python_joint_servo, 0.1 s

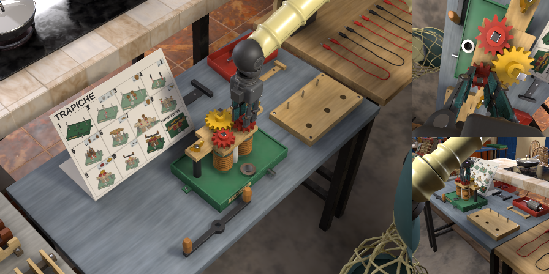R joints 124 11 62 101 -58 -67 -7, 651 140 184, 0 0 -100, 99 -12 0, 29. Torso joints 584. Base. Camera 43 1128 1407, 40 -52 -75, -80 -61 0
arm.servo_j([2.162, 0.188, 1.091, 1.765, -1.020, -1.169, -0.131])
arm.gripper.move(0.029)
torso.move(0.584)
base.move(0.000, 0.000, 0.000)

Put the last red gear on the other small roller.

arm.servo_j([2.164, 0.189, 1.090, 1.765, -1.019, -1.168, -0.132])
arm.gripper.move(0.000)
